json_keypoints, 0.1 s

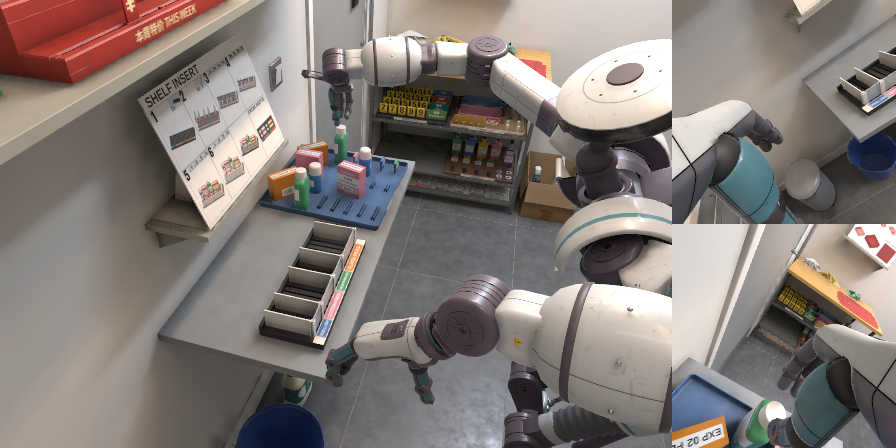R 870 -554 181, 1 0 -100, 1 -100 0, 39, tips 21 28 153, 30 88 155, 6 88 154. L 438 506 262, 0 0 -100, -100 0 0, 119, tips 22 14 152, 30 -130 154, 6 -130 154. Base. Camera 342 1014 972, 26 -75 -61, -95 -33 0
{"right": {"points": [868.9, -554.3, 300.6, 869.5, -524.3, 180.7, 869.9, -583.5, 180.5], "thumb": [20.9, 28.3, 153.3], "index": [29.7, 87.8, 154.7], "middle": [5.8, 88.0, 154.5]}, "left": {"points": [438.3, 506.0, 382.2, 368.7, 505.8, 262.2, 507.7, 505.9, 262.1], "thumb": [21.5, 13.7, 151.9], "index": [29.9, -129.7, 153.6], "middle": [5.8, -130.2, 154.5]}, "base": [0.0, 0.0, 0.000]}

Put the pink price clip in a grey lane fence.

{"right": {"points": [869.1, -552.9, 279.2, 869.9, -524.7, 159.3, 869.8, -580.1, 159.1], "thumb": [21.4, 30.8, 153.3], "index": [29.7, 86.4, 154.7], "middle": [5.8, 86.5, 154.5]}, "left": {"points": [438.6, 505.8, 382.1, 369.0, 505.6, 262.2, 508.0, 505.7, 262.1]}, "base": [0.1, -0.1, 0.000]}
